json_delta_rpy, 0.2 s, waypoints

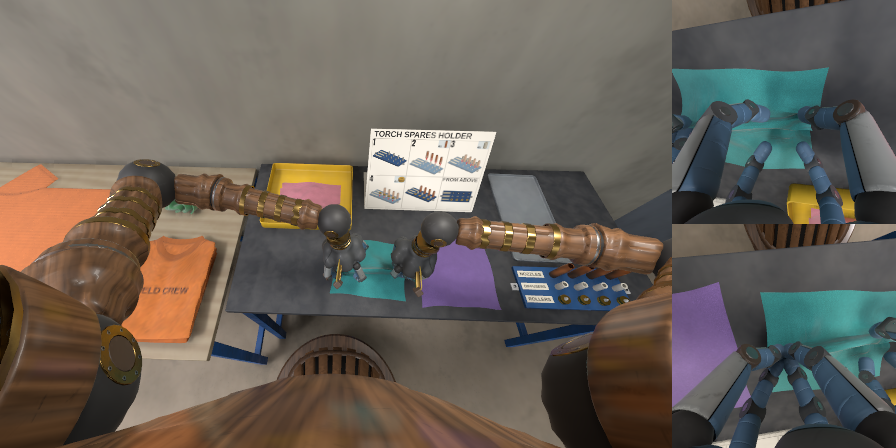R 410 -197 50, 1 11 -99, 77 63 8, 0, tips 0 -10 179, 10 -1 181, -2 10 181, -12 2 179. L 423 -29 43, -1 -16 -99, -64 76 -11, 60, tips 0 40 179, 40 0 179, 0 -40 179, -40 0 179. Base. Camera 104 1 848, 51 2 -86, 3 -100 0

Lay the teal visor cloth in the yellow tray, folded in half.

{"right": {"position": {"x": 0.0, "y": 0.1, "z": -0.1}, "rotation": {"roll": 0.1, "pitch": 0.3, "yaw": -0.1}, "thumb": {"thumb_x": 0.0, "thumb_y": 30.8, "thumb_z": -22.3}, "index": {"index_x": -43.9, "index_y": 0.8, "index_z": -36.6}, "middle": {"middle_x": 2.1, "middle_y": -45.7, "middle_z": -37.1}, "ring": {"ring_x": 40.4, "ring_y": -1.5, "ring_z": -33.9}}, "left": {"position": {"x": -1.9, "y": -4.1, "z": -2.0}, "rotation": {"roll": -0.4, "pitch": 0.0, "yaw": 0.0}, "grip": 0.39, "thumb": {"thumb_x": 0.0, "thumb_y": 10.0, "thumb_z": 0.0}, "index": {"index_x": 10.0, "index_y": 0.0, "index_z": 0.0}, "middle": {"middle_x": 0.0, "middle_y": -10.0, "middle_z": 0.0}, "ring": {"ring_x": -10.0, "ring_y": 0.0, "ring_z": 0.0}}, "base": {"forward": 0.2, "left": -0.2, "turn_left": -0.1}}
